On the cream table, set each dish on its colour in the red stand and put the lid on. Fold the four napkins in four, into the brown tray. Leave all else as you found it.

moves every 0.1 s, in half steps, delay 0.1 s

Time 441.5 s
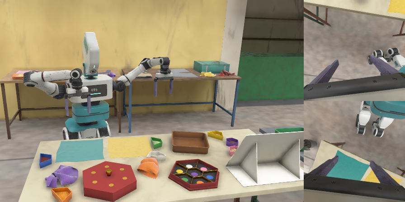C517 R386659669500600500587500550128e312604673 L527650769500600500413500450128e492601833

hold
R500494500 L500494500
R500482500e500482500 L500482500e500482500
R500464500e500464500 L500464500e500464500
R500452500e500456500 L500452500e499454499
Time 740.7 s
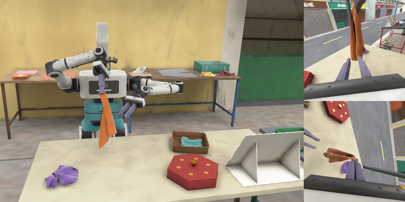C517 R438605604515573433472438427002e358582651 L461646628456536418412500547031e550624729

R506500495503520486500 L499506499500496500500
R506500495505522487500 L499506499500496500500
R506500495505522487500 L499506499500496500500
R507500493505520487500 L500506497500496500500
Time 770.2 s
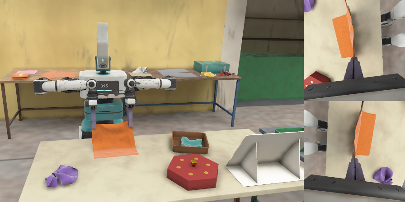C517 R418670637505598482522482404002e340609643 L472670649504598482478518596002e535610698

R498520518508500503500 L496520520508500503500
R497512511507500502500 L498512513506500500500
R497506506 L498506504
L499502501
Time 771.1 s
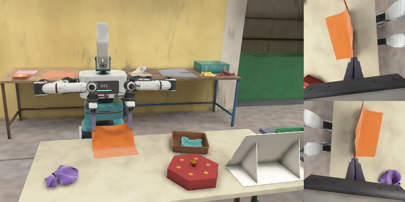C517 R417673639503599487522487403002e340611643 L472673652503599487478513597002e535612698

R506502483504500502500 L505504487504500502500
R508502476507500502500 L506506483507500502500
R510502472507500502500 L509506481507500502500
R511502471507500502500 L511506479507500502500
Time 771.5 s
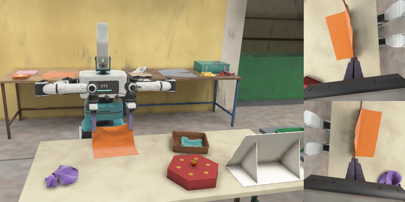C517 R419673634502600492522491403002e343611642 L473674648501600491477509597002e534613697

R510502472507500502500 L509506478508500500500
R508504471507500502500 L509506478508500500500
R511508471507500502500 L511508476507500502500
R511510474507500502500 L511510476507500502500
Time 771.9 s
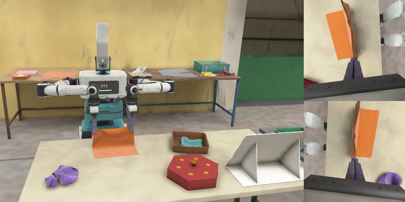C517 R421674628501600498522498403002e347613641 L476675643500600498477502597002e532614694

R511512474507500502500 L512512475507500502500
R510512472507500502500 L512512475507500502500
R511512474507500502500 L511512476507500502500e486502485
R511514474507500502500 L511514476507500502500e485502484
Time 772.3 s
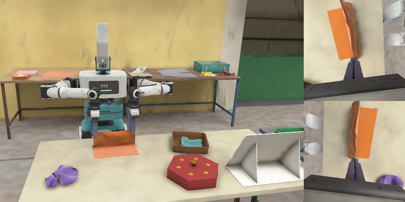C517 R423677622499600504522504403002e352615640 L478678638499600504478496597002e529616691

R509516475506500500500 L511516476506500500500e486506485
R508520476506500500500 L509518478506500500500e486506488
R508522479507500502500 L508520479507500502500
R506522480506500503500 L508522479
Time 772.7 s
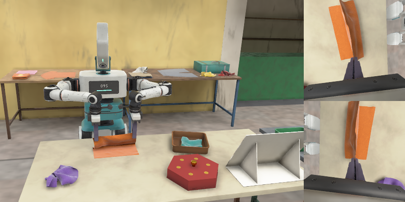C517 R425681617498600509522509403002e358618640 L480682633498600509478490597002e526617688

R506522480504500502500 L506522480504500502500
R506526480504500502500 L505524482506500500500
R505526479506500500500 L506524480506500500500
R506526480506500500500 L508524482504500502500
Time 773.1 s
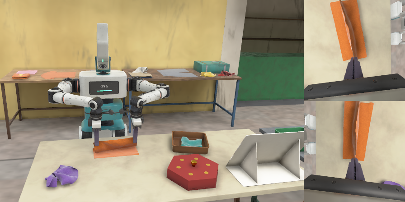C517 R427687612497599513522514403002e363621640 L482687629497599514478486596002e522620684

R506526483504500502500 L505526485504500502500
R505528485504500502500 L503526486504500502500
R503528486506500500500 L503528486506500500500
R502530487506500500500 L502528487506500500500
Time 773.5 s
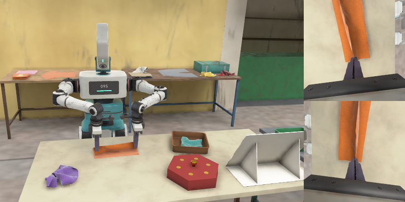C517 R428692609496598518522518404002e369625640 L483693626496598518478482596002e518624681

R503530489 L502528490
R502526490501500501500 L503526492501500501500
R500520494 L503518494
R500514497 L500512497
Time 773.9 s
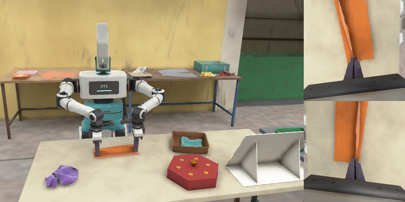C517 R428698607495598520522520405002e373628641 L483698624495598520478479595002e515627680

L499506499
hold
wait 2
R500498497 L501498499
R500494497 L501494499
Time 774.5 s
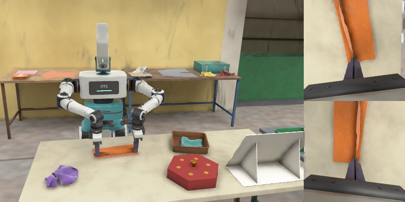C517 R428699607495598519522520405002e374628641 L483699624495598520478480595002e515627679

R500490497 L500490497
R502488496 L502488496
R502488496 L502488496
R502490496499500499500 L503490497499500499500
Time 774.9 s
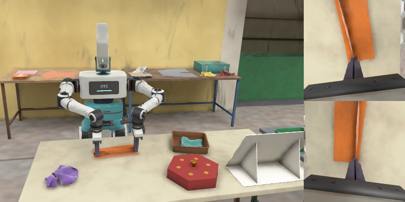C517 R428697606495598520522520405002e375627641 L483697623495598520478480595002e514626679

R500494497 L500492497
R500498497500500500510 L500496497499500499506
R500500497499500501506 L502498496
R500500497497500500509 L502500496497500500508
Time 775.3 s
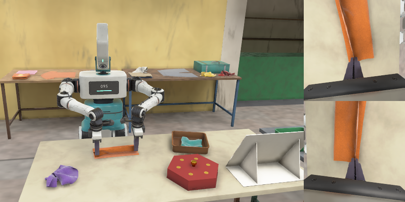C517 R429696605496598519522519404002e374626641 L483696622496598519478481596002e514625679

R500500494 L502500496
R500500494497500500510 L502500496497500500512
R502500496496500498500 L500500494497500500500
R502500496496500498505 L500500494496498498505
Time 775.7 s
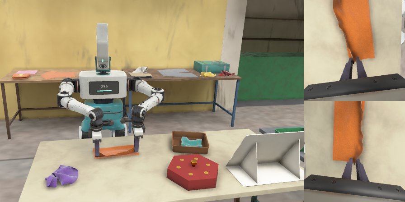C517 R429696604496599516522517404015e373626641 L484696621496599517478483596015e515625679

R502498496 L500498494
R502498493497500500500 L503498494497500500500
R502498490493500498500 L503498492494502500500e506490503
R503496489492500497500 L502496490492500497500
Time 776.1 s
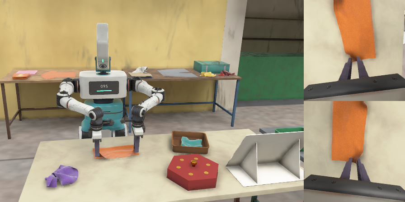C517 R429695603497599514522514404020e373625641 L484695620497599514477486596020e516624680

R502490487490500498500 L502492487490500498500
R503488486490500498503 L503488486490500498503
R503480489490500498500 L503480489490500498500
R502474493492500497500 L502474493492500497500
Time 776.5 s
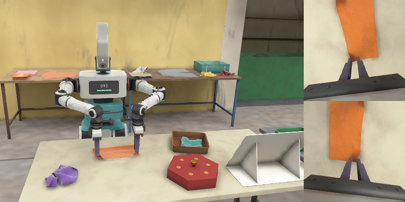C517 R430693600498600506523507403020e370623641 L485693617498600507477493597020e517622681

R502468496493500498500 L502468496493500498500
R501466499494500500500 L499466499493500498500
R500474500496500498500 L500474500
R497484500 L500482500497500500500
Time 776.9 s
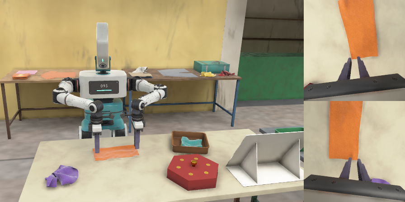C517 R430686599499600501523501403023e367619640 L485686616500600501477499597023e519619682

R499492499
R501498501500500500500
hold
hold
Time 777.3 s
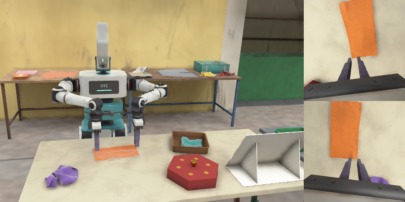C517 R430685599500600500523500403023e367619640 L485685616500600500477500597023e520619683

R494500500499502499500 L496500501500496500500
R489498500497504497503 L494498503500490500503
R480494496497506494500 L489498502500482500500
R473492495496508493505 L484498504500476500507
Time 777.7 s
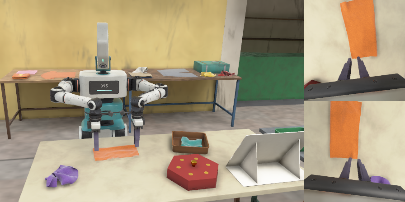C517 R428684599502600499521499402023e362619640 L484685617500600500472500596023e519619683

R466492496496510493500 L481498506500472500500
R466492496495510491503 L481496506500470500503e496488498
R465492494495510491500 L480496505500468500500e493490495
R465492494496510490503 L480496505500468500504
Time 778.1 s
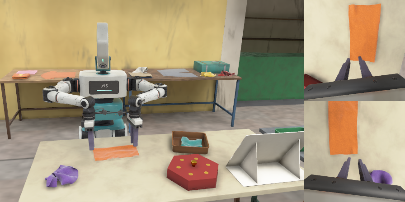C517 R421683598508600495513494401031e350618640 L480684618500600500452500588033e518617682

R465492494496510490500 L480498505500470500500
R463492496495510491500 L481496504500470500503
R463492496496510493500 L480494505500468500500
R466492496495510491505 L480496505500468500504
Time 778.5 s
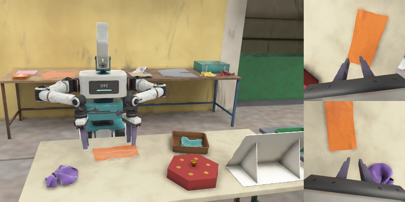C517 R413681597514598490505489401034e338619642 L476683619500600500432500573040e517617681

R466492496495510491500 L480498505500470500500
R465492494496510490500 L481498506500470500500
R462494494499512490500 L481498506500468500500
R461494496499512490500 L479500506500468500500e490490495
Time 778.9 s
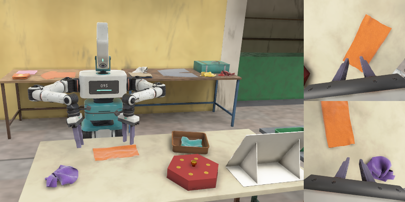C517 R405679596520597485496486401039e327620646 L471683620500600500417500555044e516617680

R462496497500512489500e457500521 L476504506500470500500
R461496496500512489500 L476504506500470500500
R461496496500510489500 L477504505500468500500
R461498496502510487500 L476504506501468501500
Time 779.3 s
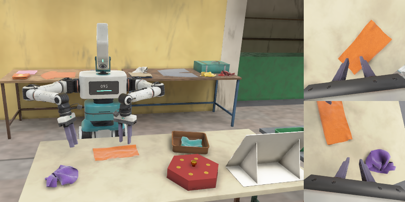C517 R397678595527595483486486402039e317620651 L466683621501600500406501534044e513616679

R462498497502512487500 L476506506501470501500
R462496497502512487500 L477506508500470500500
R461496496502512487500 L477506508500468500500
R461496496502512487500 L476504506500468500500
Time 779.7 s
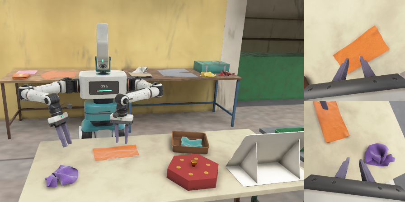C517 R388677594535592481476489404039e308623658 L461685623500600500401500510044e511616678

R461498496502512490500 L476504506500470500500
R461496496502512490500 L476506506500470500500
R463496496500510489500 L479506506500470500500
R465498497500510489500 L480504505500474500500
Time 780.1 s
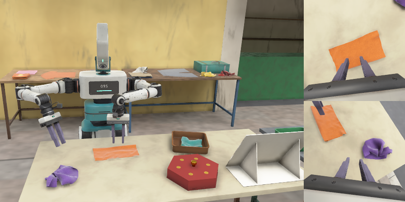C517 R379676593541589479466493406039e301624664 L456686624500600500401500486044e509617676

R473498498500508492500 L484502504500480500500e496496498
R485498498502504496500 L491502503500488500500e496492498
R494500500501502499500 L496502501500494500500
R497502500
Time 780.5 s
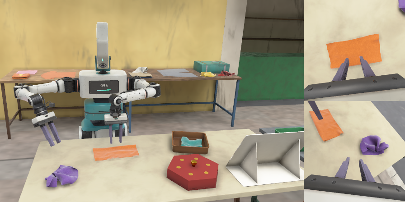C517 R374676593544587477462495408039e298624667 L453686625500600500404501473044e507616676

hold
hold
L501508499
L501518499
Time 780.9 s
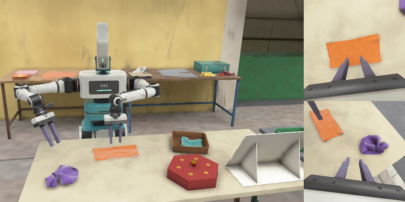C517 R374676593544587477461495408039e298624667 L453686625500600500404500473044e507616676

L501530499
L500538497499500501500
L499540496
L502536496
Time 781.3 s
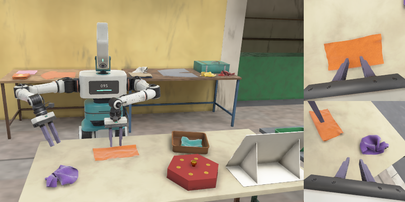C517 R374676593544587477461495408039e298624667 L453693624500600500404500473044e508620676

L500528497
L500520500
L500516500
L500514500
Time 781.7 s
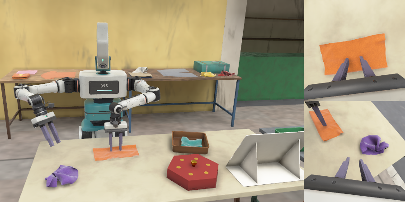C517 R374676593544587477461495408039e298624667 L453699624500600500404500473044e507623675

L500512500
L500508500
hold
hold
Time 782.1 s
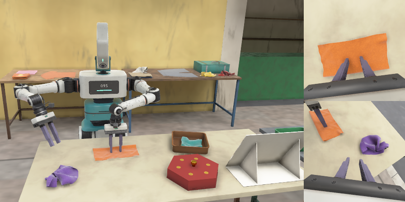C517 R374676593544587477461495408039e298624667 L453701624500600500404500473044e507624675

hold
L500504500500502500493
hold
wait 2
L500502500500500500492
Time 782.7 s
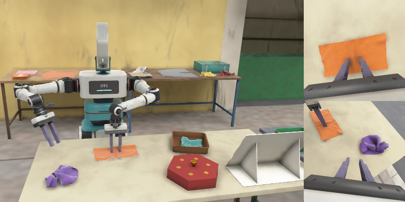C517 R374676593544587477461495408039e298624667 L453701624500600500403500474037e507624675

hold
hold
hold
L500504500501500501491
hold
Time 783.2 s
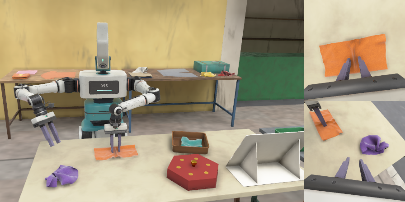C517 R374676593544587477461495408039e298624667 L453701624500600500404500474021e507624675

L500502500500500500500
hold
L500504500500500500492
hold
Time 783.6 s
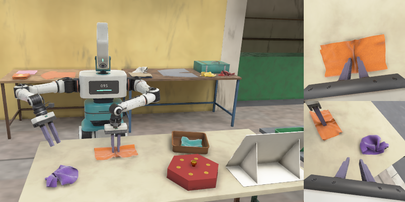C517 R374676593544587477461495408039e298624667 L453701624500600500404500474013e507624675

hold
hold
L500502500500500500494
L500504500500500500494
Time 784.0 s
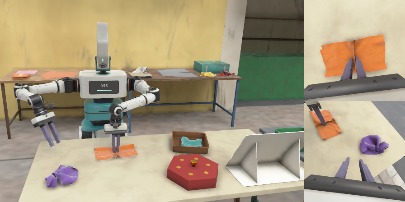C517 R374676593544587477461495408039e298624667 L453701624500600500404500474004e507624675

L500504500500500500495
hold
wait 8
L500498500
L501492501
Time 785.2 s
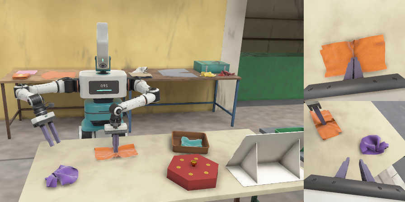C517 R374676593544587477461495408039e298624667 L453701624500600500404500474002e507624675

L500480500
L499472501
L499468501e501480501
L500464500e501476501
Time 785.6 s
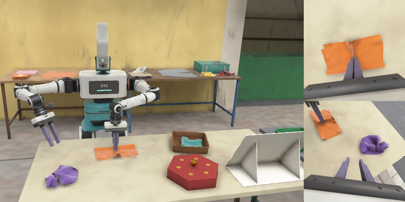C517 R374676593544587477461495408039e298624667 L453695624500600500404500474002e508621676

L500462500e496476498
L500462500501498499500
L500460500
L500456500
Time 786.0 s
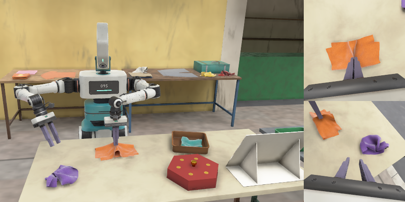C517 R374676593544587477461495408039e298624667 L453687624500600500404500473002e507616676

L501456501
L501452499
L503452500
L504454502
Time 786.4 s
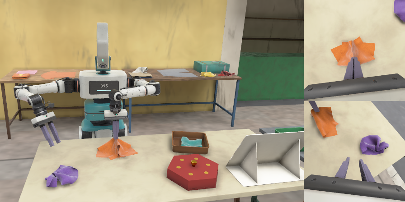C517 R374676593544587477461495408039e298624667 L453676624500600500404500473002e507612676

L515456505500502500500
L529460511501504501500
L542464516e533480521
L549468520500504500500e539478527
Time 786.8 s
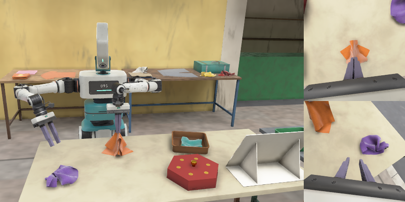C517 R374676593544587477461496408039e298624667 L459667626499600500403500474002e512608679

L553470522
L556474522501504499500
L560480526501506499500
L563488529501506499500
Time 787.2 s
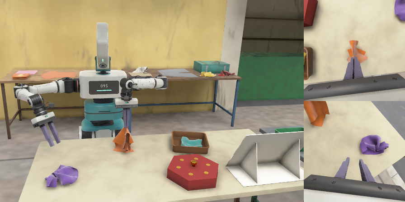C517 R374676593544587477461496408039e298624667 L471662631500600500402500478002e521605686

L565494532500506500500
L568496535501508501500
L570498534503508500500
L570500534501506499500e542502548
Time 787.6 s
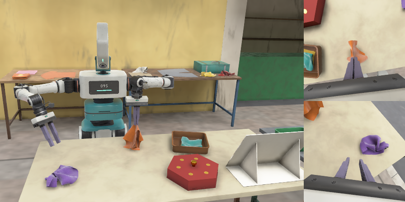C517 R374676593544587477461495408039e298624667 L486660639499600500401499483002e532607696

L568500535501506499500
L567496534500508500500
L564496531500508500500
L560498529500506500500
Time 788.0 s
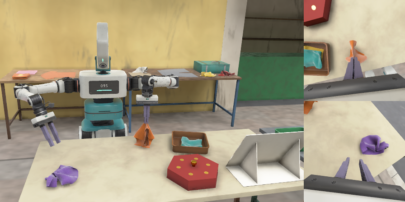C517 R374676593544587477461496408039e298624667 L501660646499600500401499489002e541609708

L544500521501504499500
L526500514
L513500505
L504500502
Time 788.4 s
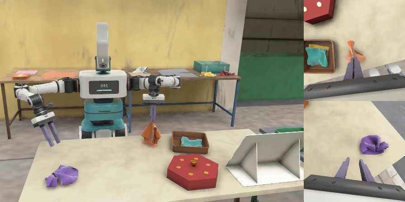C517 R374676593544587477461496408039e298624667 L508660649500600501400500491002e544610713

hold
hold
hold
hold
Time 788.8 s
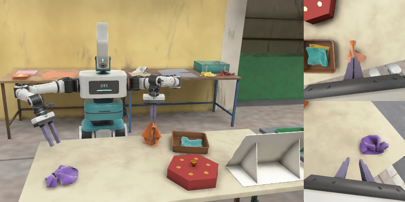C517 R374676593544587477461495408039e298624667 L508660649500600501400500490002e544610713

hold
hold
hold
hold
